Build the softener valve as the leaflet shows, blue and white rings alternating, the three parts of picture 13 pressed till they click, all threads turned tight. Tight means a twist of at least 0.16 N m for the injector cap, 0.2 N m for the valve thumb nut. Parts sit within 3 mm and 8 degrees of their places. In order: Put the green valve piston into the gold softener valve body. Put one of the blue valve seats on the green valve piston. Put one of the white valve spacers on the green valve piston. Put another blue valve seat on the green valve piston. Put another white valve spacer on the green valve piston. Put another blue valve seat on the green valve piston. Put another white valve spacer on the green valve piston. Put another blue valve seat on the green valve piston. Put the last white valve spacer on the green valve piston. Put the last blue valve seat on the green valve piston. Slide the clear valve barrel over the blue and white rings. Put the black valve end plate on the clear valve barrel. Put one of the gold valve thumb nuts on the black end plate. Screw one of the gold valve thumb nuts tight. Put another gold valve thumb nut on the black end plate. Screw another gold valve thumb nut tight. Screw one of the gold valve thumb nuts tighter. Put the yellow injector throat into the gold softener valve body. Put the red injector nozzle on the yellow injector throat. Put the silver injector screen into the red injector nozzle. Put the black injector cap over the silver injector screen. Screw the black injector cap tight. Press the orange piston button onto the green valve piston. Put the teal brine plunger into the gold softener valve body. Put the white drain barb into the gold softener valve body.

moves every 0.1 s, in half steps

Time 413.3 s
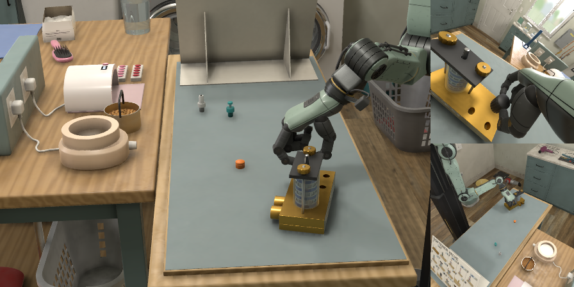C526 R542680597501600498401501512014t515534630i530580631m508553585r486550575e620644667

Rt509505496i494491496
Rt507506496
Rt503497499i499501500
Rt501496499i500504500
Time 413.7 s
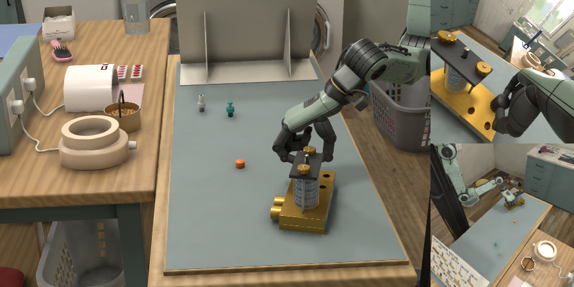C526 R542680597501600498401501512017t522530630i523580631m508553585r486550575e620644667

Rt499497499i501504500
Rt494499500i507502500
Rt487501500i513498500
Rt483504500i515494500
